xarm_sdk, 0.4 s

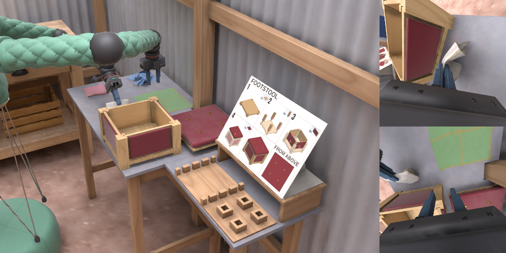R 798 -263 211, 0 0 -100, 100 -1 0, 37. L 634 -206 110, -1 -71 -71, -1 71 -71, 3. Base. Camera 43 -1941 1103, 42 74 -53, 87 -49 1
right.set_servo_cartesian([798.4, -263.0, 211.0, 179.9, 0.2, 89.6])
right.set_gripper_position(284)
left.set_servo_cartesian([634.1, -206.2, 109.6, -134.9, -0.9, -179.9])
left.set_gripper_position(22)
base.move(0.0, 0.0, 0.0)

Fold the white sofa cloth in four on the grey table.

right.set_servo_cartesian([798.4, -262.8, 211.2, 179.9, 0.2, 89.6])
left.set_servo_cartesian([634.0, -177.4, 88.0, -134.8, -0.9, -179.9])
left.set_gripper_position(42)
base.move(-0.2, 0.0, 0.0)
